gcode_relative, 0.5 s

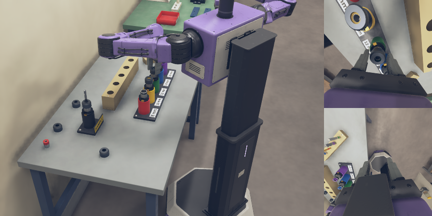R 390 -420 273, 0 0 -100, -68 -73 0, 54. L 394 89 142, 0 0 -100, 100 -2 0, 50. Base. Camera -848 1182 1125, 59 -55 -60, -67 -74 1

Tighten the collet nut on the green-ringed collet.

T2 G91 G1 X0.2 Y-0.5 Z-0.5 A-0.1 B-0.1 C43.6 S10.5
